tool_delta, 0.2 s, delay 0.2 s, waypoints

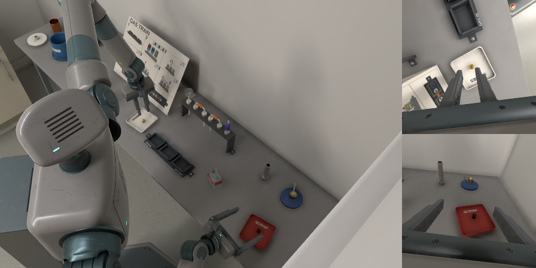R 181 1260 526, 73 42 54, 60 0 -80, 120. L -243 1267 1062, 3 100 1, -86 3 -51, 30. Base. Camera 2207, 1 81 59, 100 -1 0

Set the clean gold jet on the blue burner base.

R500501500 L494505534497498489500 B500500499
